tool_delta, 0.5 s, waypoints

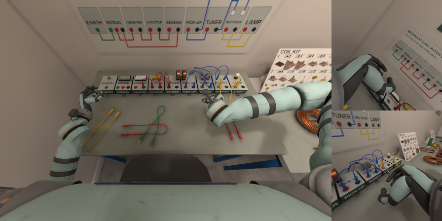R 211 449 333, -31 73 61, 91 4 42, 12, tips 14 23 90, 14 57 92, 5 37 62. L -291 377 328, 65 0 76, 76 0 -65, 11, tips 15 -23 90, 14 -57 91, 5 -37 62. Base. Head 0 55. Camera 576, 0 87 50, 100 0 0

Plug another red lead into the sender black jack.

R335562403483420531501t500500500i500500500m500500500 L500500500500500500501t500500500i499499500m500500499 B500500500 E500499
